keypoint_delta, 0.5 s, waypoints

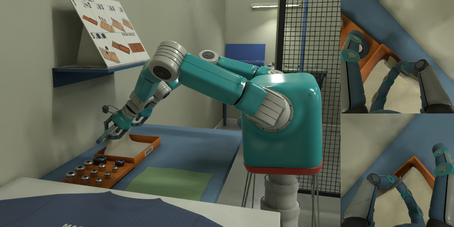R -180 382 1523, -65 73 22, 70 68 -23, 0, tips 0 -7 120, 76 0 122, 0 5 119, -75 0 122. L -243 383 1324, -64 74 22, -70 -68 24, 0, tips 0 8 120, 75 0 122, 0 -4 118, -76 0 122. Base. Camera 488, 0 22 98, 100 1 0

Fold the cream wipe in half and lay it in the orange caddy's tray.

R504504498510510497511508496t500507496i500500500m500490493r500500500 L503503498511511499512510497t500493496i500500500m500508495r501500500 B500500501
